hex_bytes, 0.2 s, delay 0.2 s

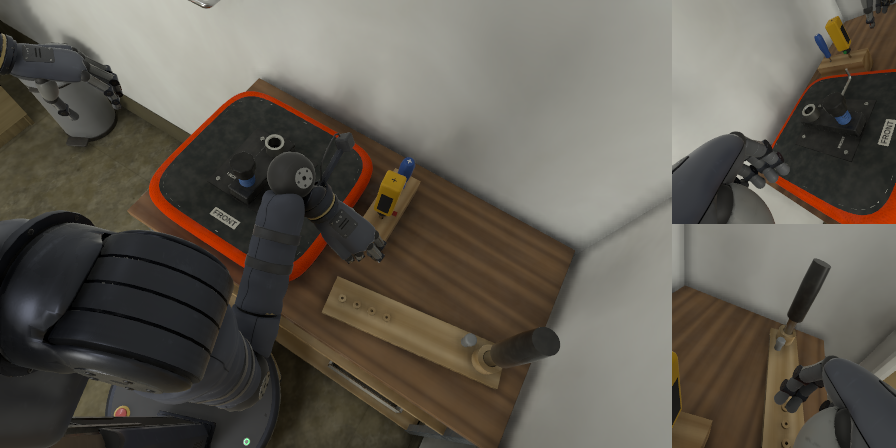R 92 713 305, 20 97 17, 75 -4 -66, 44, tips 15 17 124, 24 76 125, 6 76 125, -10 40 66, -22 39 60. L -403 602 505, 10 99 4, -92 10 -37, 61, tips 15 -9 125, 21 -85 126, 4 -85 125, -12 -86 122, -27 -88 109. Base. Camera 902, 5 90 43, 100 -6 0

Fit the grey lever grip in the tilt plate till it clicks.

83992587C7E17F69AF8AF8008008008008008008008008008008008008008008008008008008008008005CD800800800800800800800800800800800800800800800800800800
